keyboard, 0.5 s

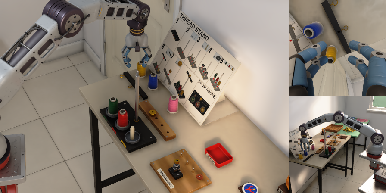R -3 1251 1627, 0 100 -1, -100 0 -7, 45, tips 19 -31 147, 18 31 146, -18 31 146, -18 -31 147. Camera 1363, 2 66 75, 100 -3 0

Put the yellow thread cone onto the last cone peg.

> d17 f5 w42 x1
